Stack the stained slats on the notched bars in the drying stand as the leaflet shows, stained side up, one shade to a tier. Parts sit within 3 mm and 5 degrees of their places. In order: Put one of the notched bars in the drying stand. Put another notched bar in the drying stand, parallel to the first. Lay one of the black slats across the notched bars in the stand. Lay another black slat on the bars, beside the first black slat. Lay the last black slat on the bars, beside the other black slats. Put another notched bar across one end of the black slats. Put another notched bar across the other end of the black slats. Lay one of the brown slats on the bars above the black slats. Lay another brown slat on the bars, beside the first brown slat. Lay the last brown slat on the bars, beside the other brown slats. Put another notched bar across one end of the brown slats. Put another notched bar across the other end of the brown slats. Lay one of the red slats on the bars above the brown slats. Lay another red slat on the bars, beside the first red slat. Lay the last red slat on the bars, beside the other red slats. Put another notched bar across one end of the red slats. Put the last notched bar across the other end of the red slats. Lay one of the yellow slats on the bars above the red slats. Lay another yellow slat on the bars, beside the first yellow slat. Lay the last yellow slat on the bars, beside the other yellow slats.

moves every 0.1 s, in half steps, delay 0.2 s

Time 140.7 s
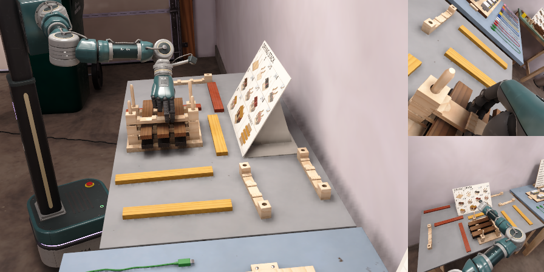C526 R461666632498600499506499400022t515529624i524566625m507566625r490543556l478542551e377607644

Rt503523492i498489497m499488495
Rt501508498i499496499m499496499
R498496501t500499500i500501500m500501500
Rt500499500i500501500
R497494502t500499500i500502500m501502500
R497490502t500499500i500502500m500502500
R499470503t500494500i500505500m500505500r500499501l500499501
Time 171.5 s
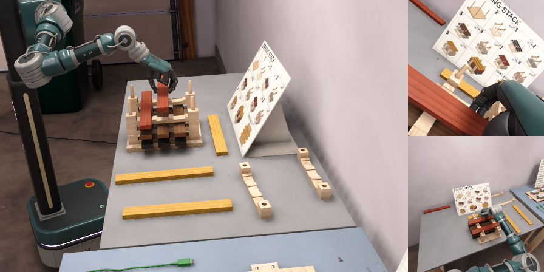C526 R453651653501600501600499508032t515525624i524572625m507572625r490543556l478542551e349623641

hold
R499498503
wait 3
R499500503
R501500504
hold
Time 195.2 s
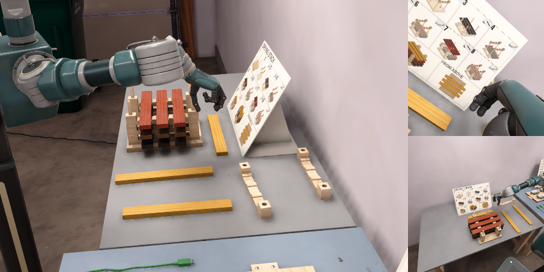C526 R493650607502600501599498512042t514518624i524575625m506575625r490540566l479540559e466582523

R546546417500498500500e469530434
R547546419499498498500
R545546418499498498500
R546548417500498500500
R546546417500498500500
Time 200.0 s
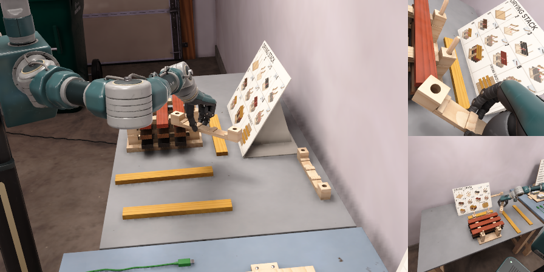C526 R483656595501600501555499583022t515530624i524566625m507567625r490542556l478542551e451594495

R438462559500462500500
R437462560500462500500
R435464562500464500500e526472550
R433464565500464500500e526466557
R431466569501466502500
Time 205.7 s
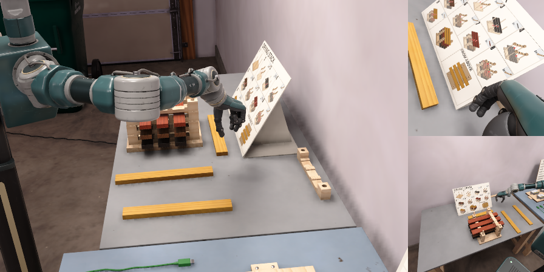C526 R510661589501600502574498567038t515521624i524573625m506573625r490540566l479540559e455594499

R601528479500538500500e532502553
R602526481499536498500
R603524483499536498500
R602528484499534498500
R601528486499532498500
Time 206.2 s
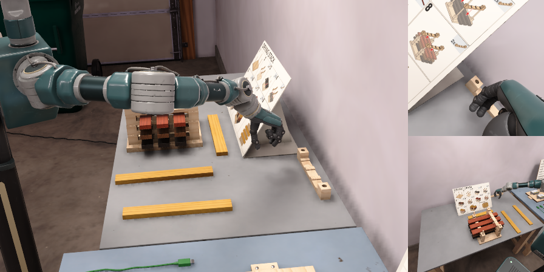C526 R538669582500600501593499538038t515521624i524573625m506573625r490540566l479539559e463595511

R593526489499526498500
R582522490501520497500
R555520493
R529518497
R510510501
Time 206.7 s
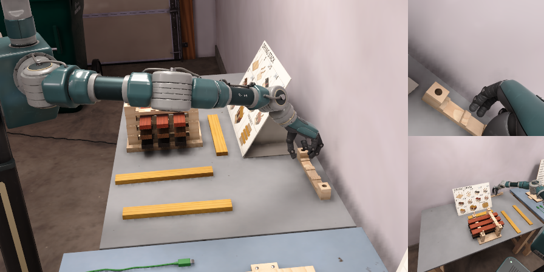C526 R564677578500600501599500512038t515521624i524573625m506573625r490540566l479539559e471604532

R501504502
R497498502
hold
R496498501
R496510501
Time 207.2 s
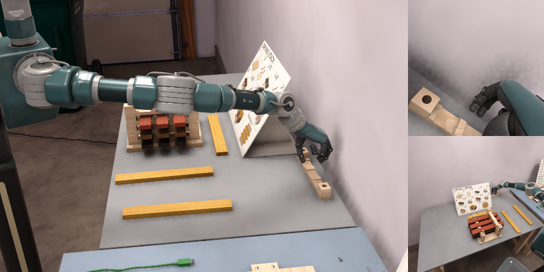C526 R569680577501600501599499511038t515521624i524573625m506573625r490540566l479539559e472609538

R495522503e500514519
R495530503
R495530503
R494528502
R496520501
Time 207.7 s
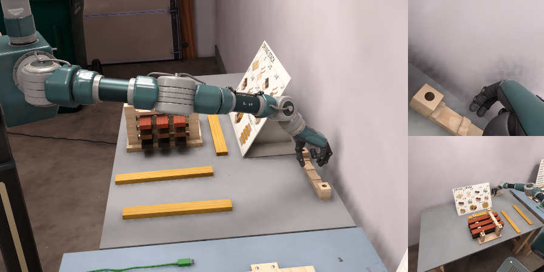C526 R569684577501600501599499511038t515521624i524573625m506573625r490540566l479539559e472611540

R494510499
hold
hold
hold
hold
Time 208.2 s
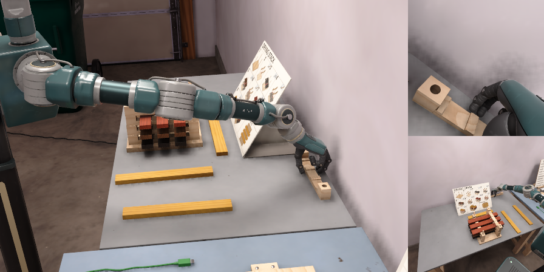C526 R569690577501600501599499511038t515521624i524573625m506573625r490540566l479539559e471614541

R494496502
hold
R493496500
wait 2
Rt500502500i500497500m500498500
Rt500507500i500492500m500492500
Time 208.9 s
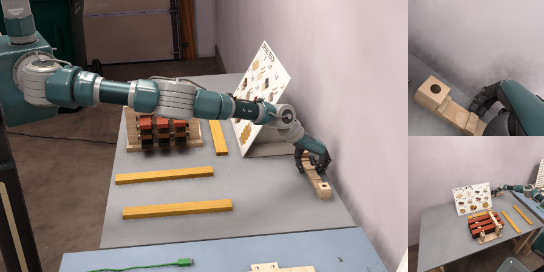C526 R568690577501600502599499511038t515521624i524573625m506573625r490540566l479539559e471614541

Rt500502500i500497500m500497500
Rt501509499i499496499m500496499r500500499l500500499
Rt502521494i498490497m499491496r500500497l500500498
Rt504533487i498484495m499484494l500500497
R494492502t504532487i498483495m499484494r500500497
R494472502i498482495m499484494r500500497l501501498
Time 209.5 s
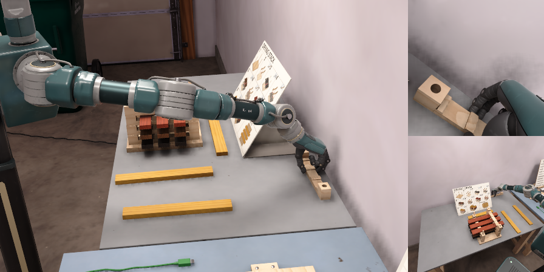C526 R568690577501600501599499511024t515529624i523567625m506567624r490540565l479540558e471614541

R493444500t503531487r500500497l501501498
R493416500500494500500r500500497l500501498
R491396501500486500500i498483494r500500497l500500498e500450471
R487390502500478500500e496448469
R482388502500474500500r500501498l500501498
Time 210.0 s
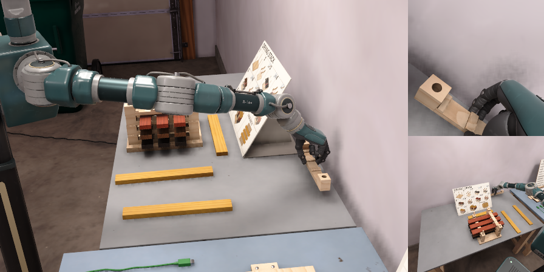C526 R568679578501600502599499513022t515529624i523566625m505566625r490540560l479541554e471607536

R479390504500470500500
R474392505498468501500
R467394507499466503500r499501499l500500499
R459396507501466502500
R449402510500464500500e487468473
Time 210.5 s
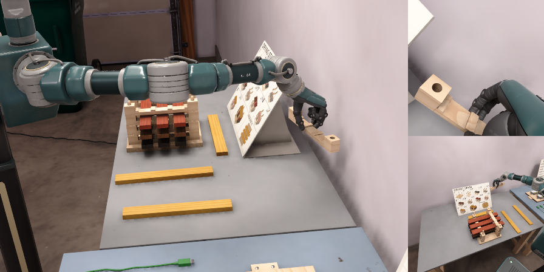C526 R564650578501600501593499537022t515529624i523566625m505566625r491541557l478542552e469595526

R440408511500464500500t503532486r500502499e483468470
R425420513500464500500e480476463
R413434516501462502500
R402456519499462503500
R394476521499462503500
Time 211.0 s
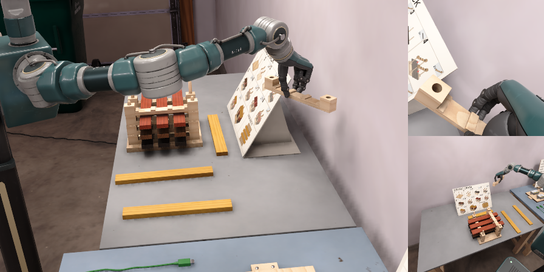C526 R550624580501600501576499565022t515529624i523566625m505566625r490543556l478541551e464586516

R391494523500462500500
R390506526501462502500e479512461
R392516528499464503500e482512469
R393518534499464503500e482508473
R395520540501464502500
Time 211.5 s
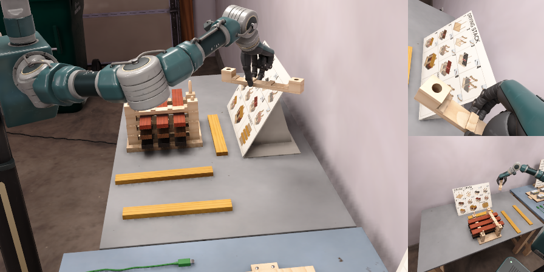C526 R522619585501600501548499588022t515529624i523566625m505566625r490543556l478541551e457587504

R398520545501466502500
R402522552499466503500
R407520559501468502500t502531486
R410520566501470502500
R415518570500472500500e521494532
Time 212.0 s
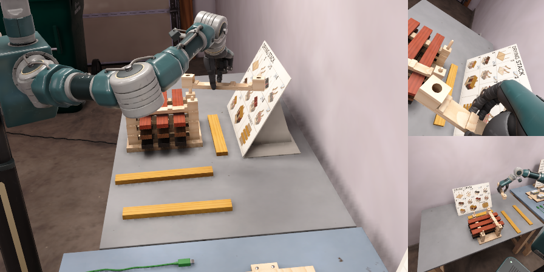C526 R495624596500600501516499599022t515529624i523566625m505566625r490543556l478541551e455590500

R421518576500476500500e525488541
R424518581500484500500e528486553
R430518586501492502500e530488564
R437516589e529486570
R443518592e528486580
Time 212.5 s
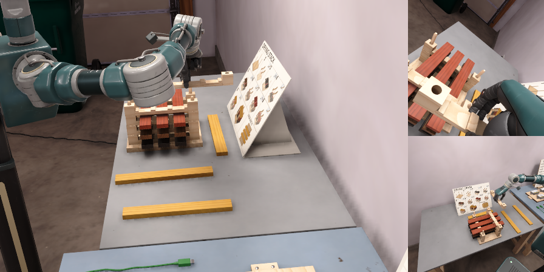C526 R473629615500600500493500600022t513529623i523566625m505566625r490543556l478541551e461587511

R444516594e525486586
R445516596e521484594
R448516596e516488597
R448518596e509488602
R449518593e504494600
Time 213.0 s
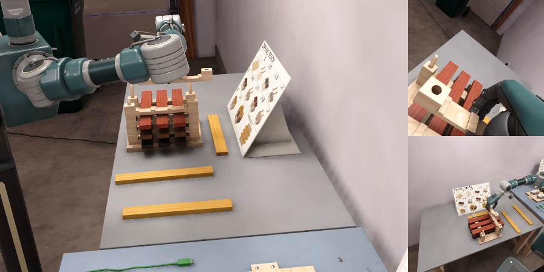C526 R458634640499600501492499600022t513529623i523566625m505566625r490543556l478541551e469583534

R452514587t505531487e498494595
R458514575e493496584
R470516553
R482516531
R492510513
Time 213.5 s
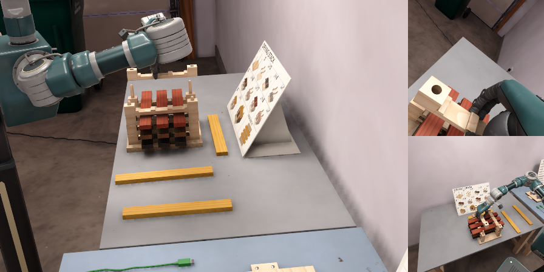C526 R445639664499600500492499600022t513529623i523566625m505566625r490543556l478541551e469580560

hold
hold
hold
hold
hold
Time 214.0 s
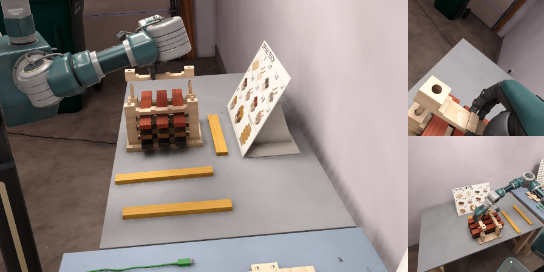C526 R444641668499600501492499600022t514529623i523566625m505566625r490543556l478541551e469581564

R498500501
R498502501
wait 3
R496502501501500497500
R494506499502500496500
R494508499
R497508499
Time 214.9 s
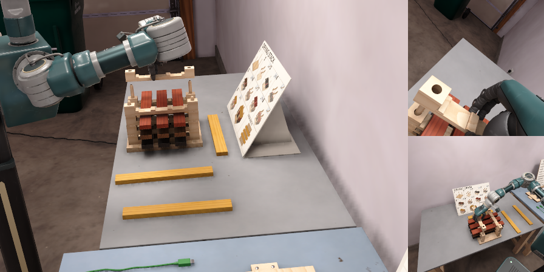C526 R444642668500600501492499600022t514529623i523566625m505566625r490543556l478541551e469581565

R497512499
R497514499
R497516499
R496518501
R496524501502502499500
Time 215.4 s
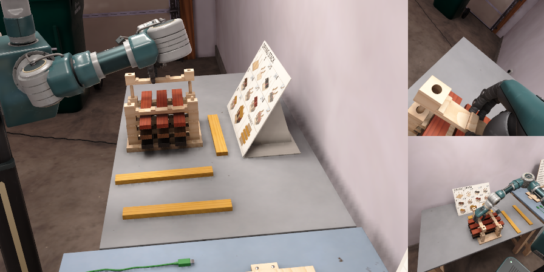C526 R443645668501600502492498600022t514529623i523566625m505566625r490543556l478541551e469582564

R497532502
R498536501m501484492
R497536499
R496528501e500508507
R496520501e501506504
